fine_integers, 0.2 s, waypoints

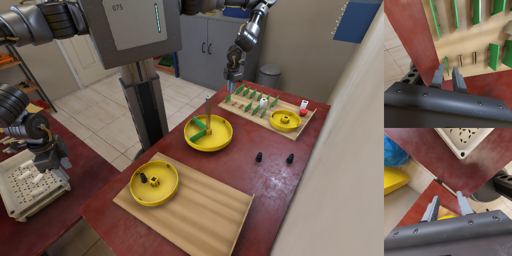R 382 -423 150, 0 0 -100, -97 22 0, 42. L 202 428 83, 0 0 -100, 99 -12 0, 22. Base. Camera 938 -217 679, -65 34 -68, 50 87 -5
38242,-42310,14996,-19552,24537,0,4166,20227,42762,8287,23476,20816,0,2174,0,0,0

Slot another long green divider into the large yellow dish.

38179,-42331,14969,-19654,24466,-21,4166,18485,47586,8591,21036,23269,5,2174,12,1,9
